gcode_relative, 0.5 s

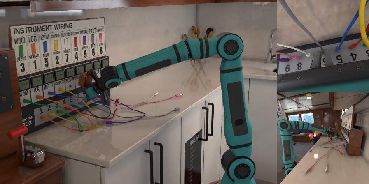R 791 273 61, 77 -5 -64, 7 100 -1, 12. Camera -210 1647 541, 44 -86 -25, -89 -45 -2

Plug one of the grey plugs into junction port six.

G91 G1 X10.8 Y-0.5 Z0.2 A0.0 B0.0 C0.0 S0.0
